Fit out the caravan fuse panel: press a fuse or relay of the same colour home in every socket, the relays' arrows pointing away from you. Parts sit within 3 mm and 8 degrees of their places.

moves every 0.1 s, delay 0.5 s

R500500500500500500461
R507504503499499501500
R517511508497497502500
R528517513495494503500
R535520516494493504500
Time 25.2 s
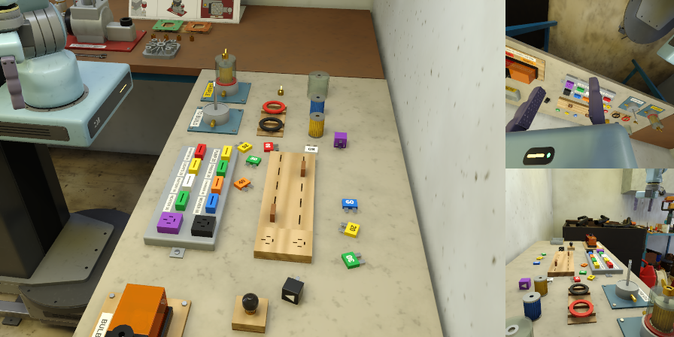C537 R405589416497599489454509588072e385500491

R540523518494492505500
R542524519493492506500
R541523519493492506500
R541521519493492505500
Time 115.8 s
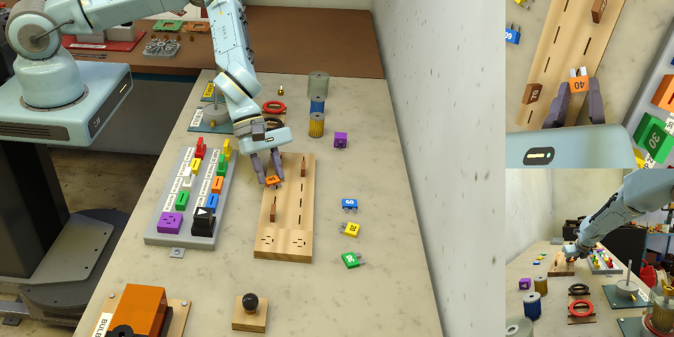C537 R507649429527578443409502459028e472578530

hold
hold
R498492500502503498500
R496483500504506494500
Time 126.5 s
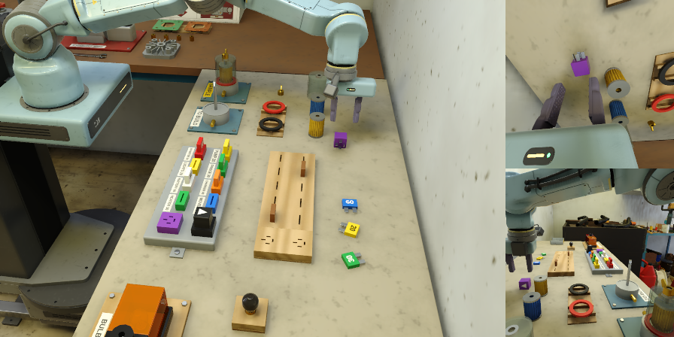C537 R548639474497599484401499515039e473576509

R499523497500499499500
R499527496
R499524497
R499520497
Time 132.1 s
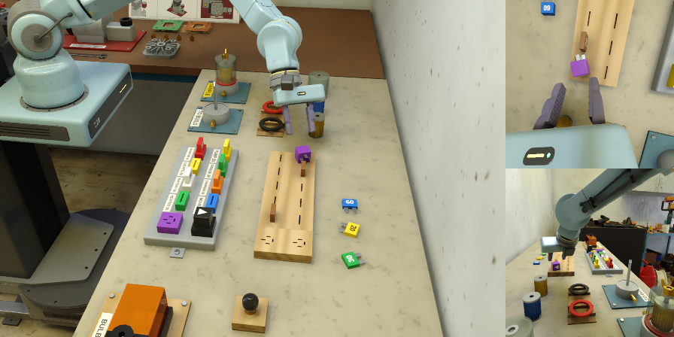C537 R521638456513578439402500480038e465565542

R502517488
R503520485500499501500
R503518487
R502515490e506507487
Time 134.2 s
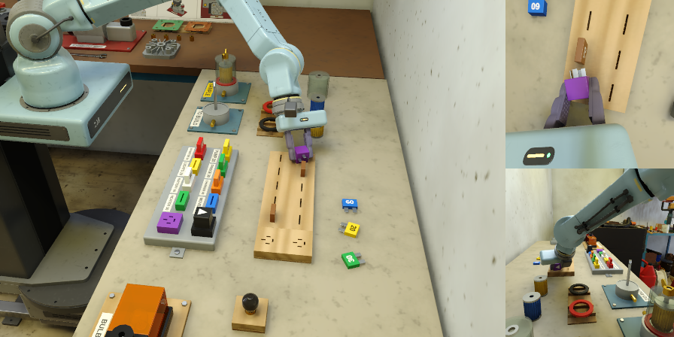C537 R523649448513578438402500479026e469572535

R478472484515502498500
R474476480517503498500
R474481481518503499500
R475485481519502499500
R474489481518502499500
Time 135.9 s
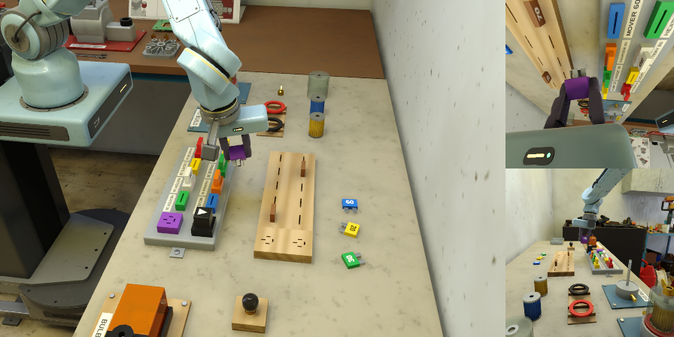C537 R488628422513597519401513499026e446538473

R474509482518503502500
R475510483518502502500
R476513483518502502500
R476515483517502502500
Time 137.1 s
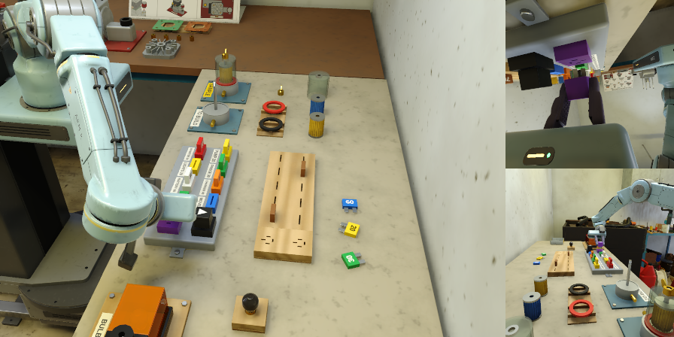C537 R460638401510563577401499513026e425569428

R501503501
R501506501
R501508501500499500500
R500509500
R500506500
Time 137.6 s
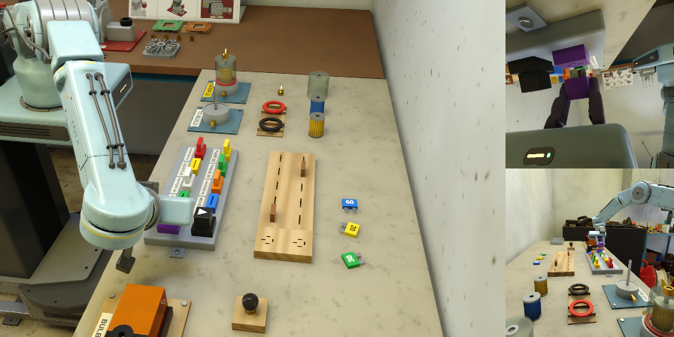C537 R460638401510563577401499513026e425569428

hold
R500503500
hold
R500504500
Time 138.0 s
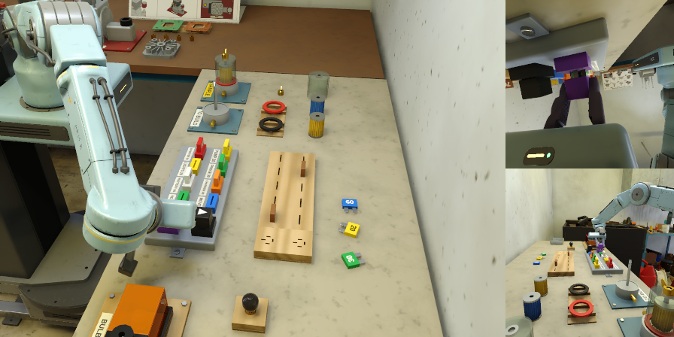C537 R460641402509563577401500512026e425571427

R500508501
R500513501
R500516502
R500518503
R500517503
R500516503
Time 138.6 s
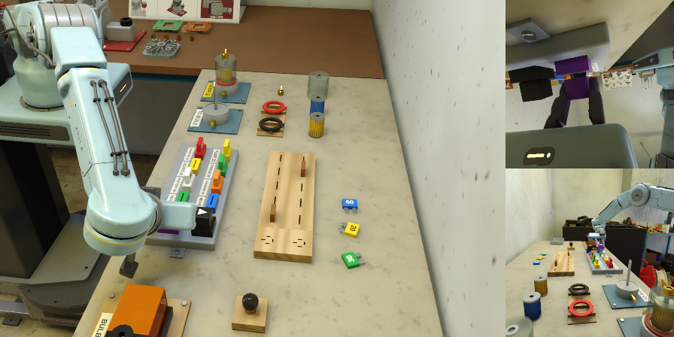C537 R460641402510563577401500512026e425571427

R500508502
R500501500
R500499500
hold
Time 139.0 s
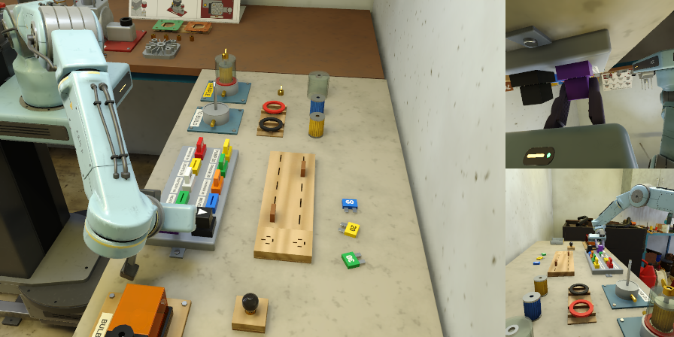C537 R460643402510563577401501512027e426572427

hold
R499499500499500500511
R498499500
hold
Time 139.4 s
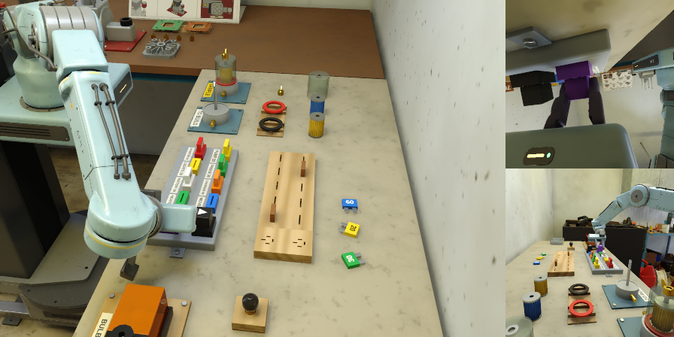C537 R460643402510563577401500512027e426572427

hold
hold
hold
hold
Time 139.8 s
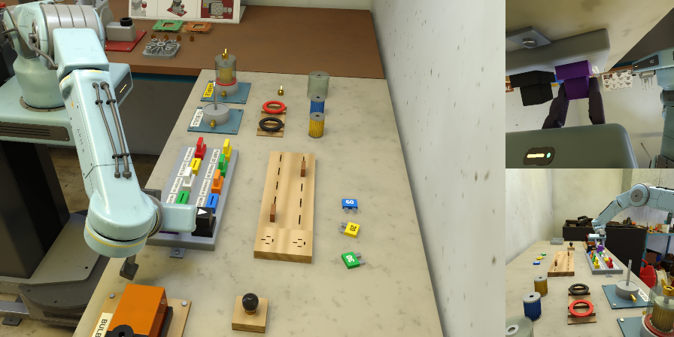C537 R460642402510563577401500512038e426571428

R499487500
R500475500499500500500
R508475498494500498500
R519485497488498496510
R526493496484497495500
R528497495483497494500
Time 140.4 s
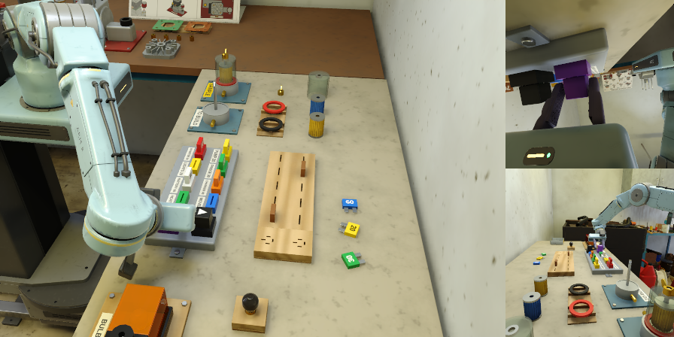C537 R460642402509563577401500512038e426571428

R528500494483497494500
R528500494482497495500e515489518
R528500495482497495500
R528500494482497495500
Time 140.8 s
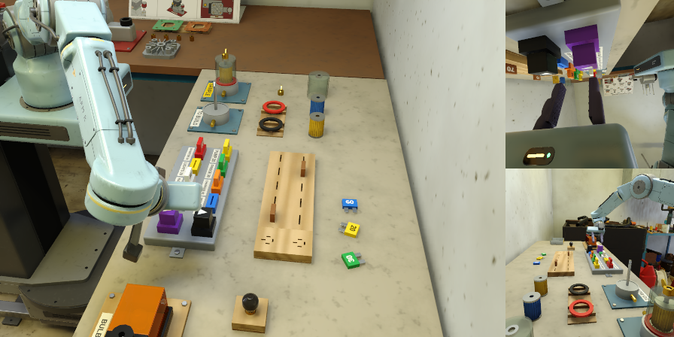C537 R467633401512574567401507510038e429562434

R528501494482496496500
R529501494482496496500
R529500494481496497500
R528500495481497497500
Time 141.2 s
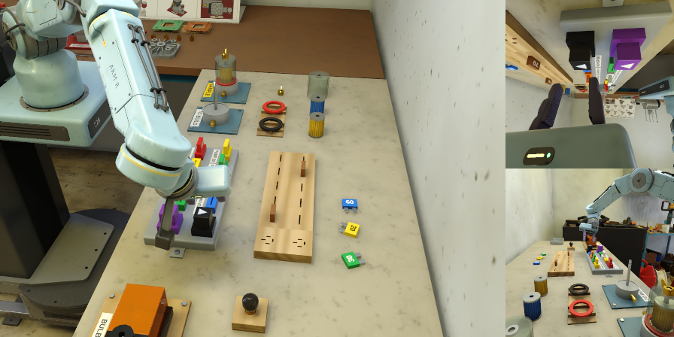C537 R479633399516587546402517502048e436557442

R529500495482496497500
R528500494482496497500
R528500494482496498500
R528500495482496498500
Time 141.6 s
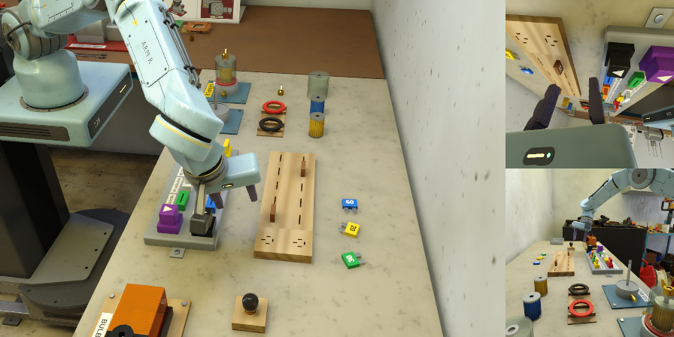C537 R491633396520595523403522491048e444555451

R529502495482496498500
R529504495481496499500
R529505495481496499500
R528507495482497499500
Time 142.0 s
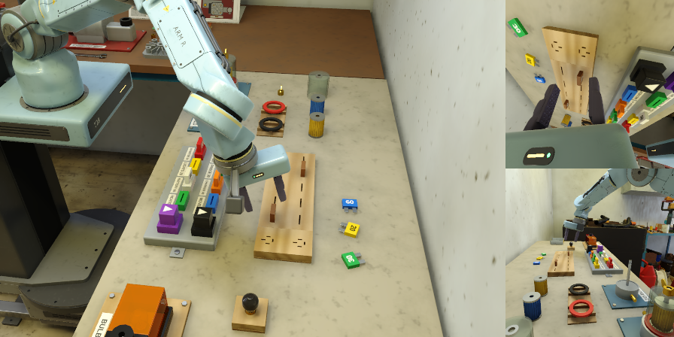C537 R504633394524597498405523479048e451556460

R529510495481497500500
R529512495481496500500
R528514495482497500500
R527515495483497500500
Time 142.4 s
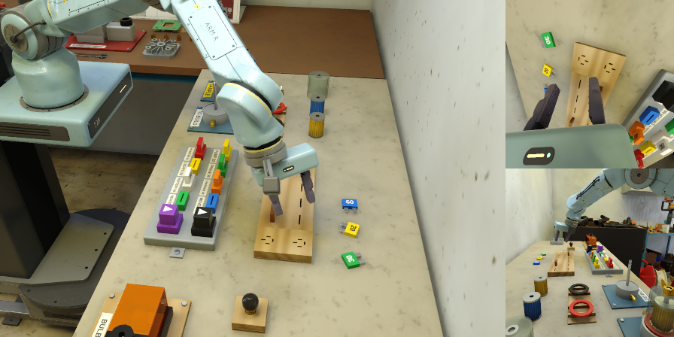C537 R516635392527592473407518468048e458561469

R524515497485497501500
R518512498488498501500
R509507499
R503503500498500500500
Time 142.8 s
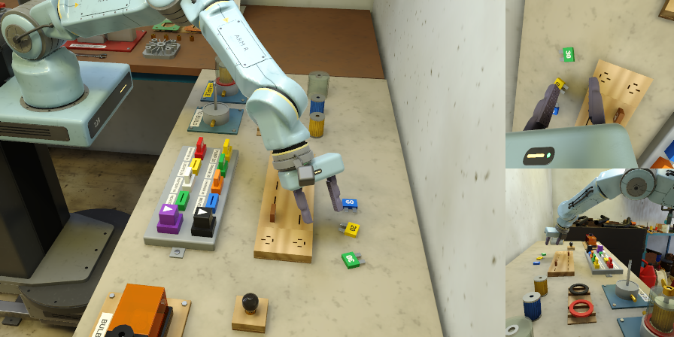C537 R528639389530581450409509460048e466573476

hold
hold
hold
hold
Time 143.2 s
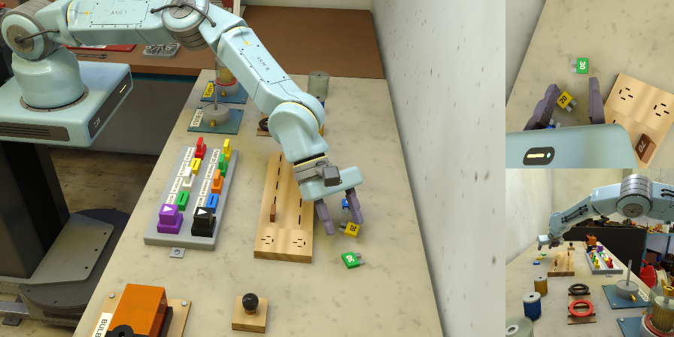C537 R536644389531573438410501456048e470585480

R502507494
R505515488
R506519486
R506517488500500499500
R505514491
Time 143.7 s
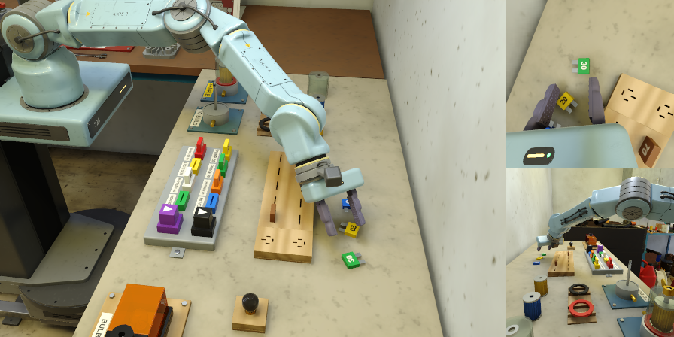C537 R536644389531572438410501457048e470585480

R504511493
R503506497
hold
R500502498500499500482
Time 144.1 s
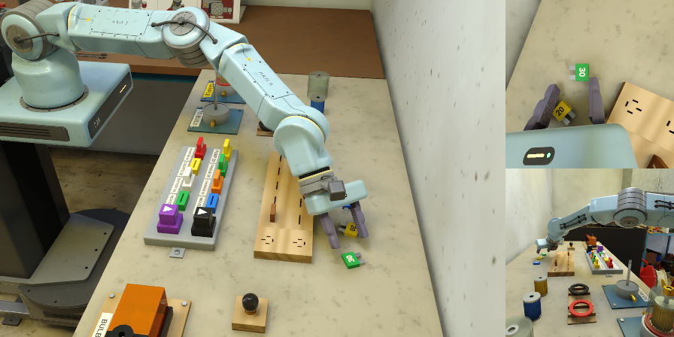C537 R538650384530572438410501457048e469595473

hold
R500502499500500500500
hold
hold
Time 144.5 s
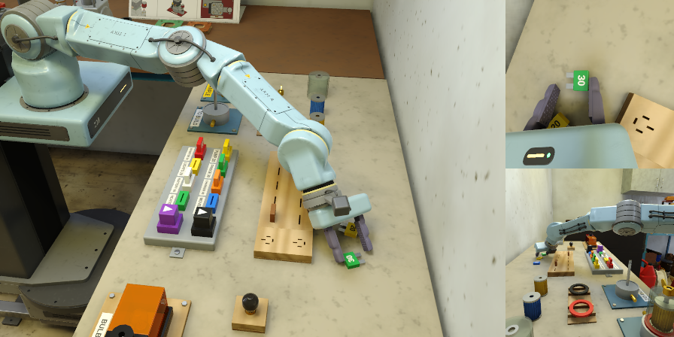C537 R539654382531572438410501457048e467599469

hold
R500502499500500500490
hold
hold
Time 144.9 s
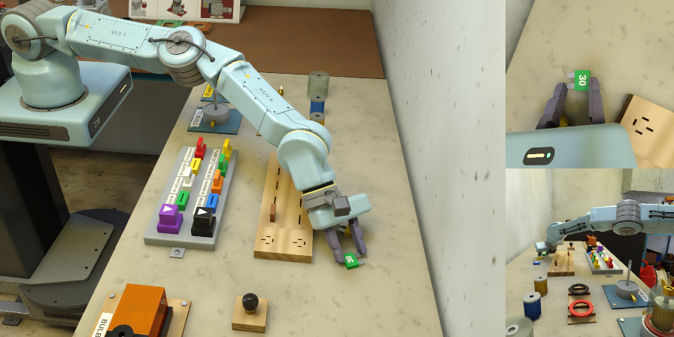C537 R539654381531572438410501457035e467599469

hold
hold
hold
R495489500
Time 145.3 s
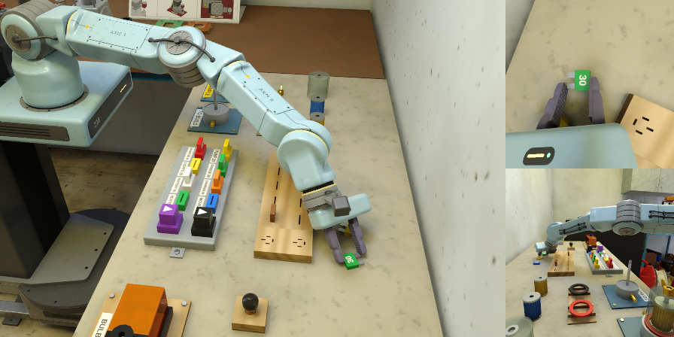C537 R539654381531572438410501457034e467599469

R489477502
R480472506e503453519
R471477508e501449520
R465484511e497449519
R459493512e492451512
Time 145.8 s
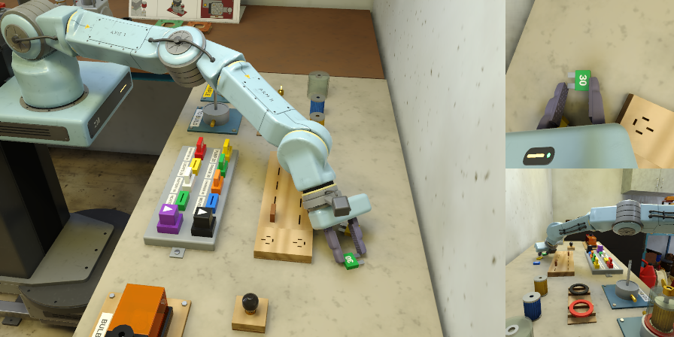C537 R538652381531572438410501457034e468597470

R458503512e486455502
R462510511e483463492
R473514509
R485515504
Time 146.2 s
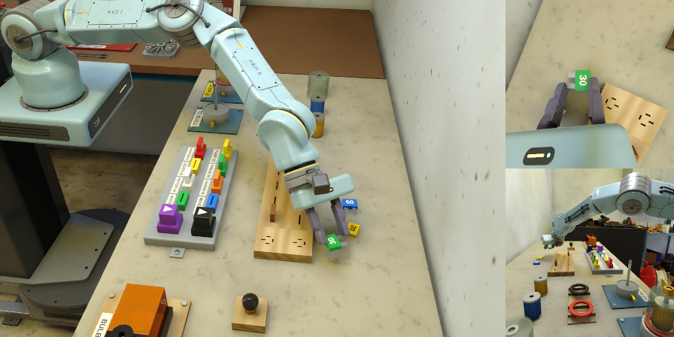C537 R527642385532572438410502456034e468576478

R494513501
R499507500
hold
R500501500
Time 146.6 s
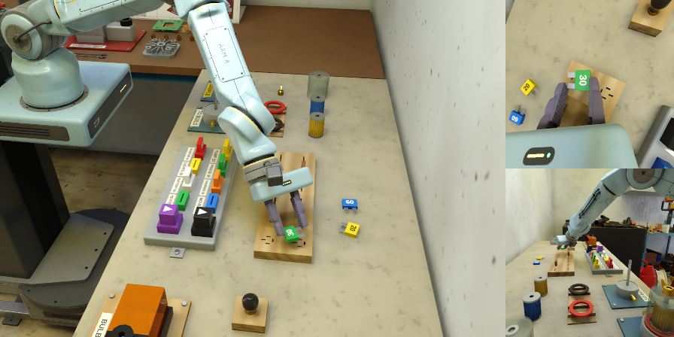C537 R512645390532572438410502456034e461560476

hold
R499501500500500500511
R498501499
hold
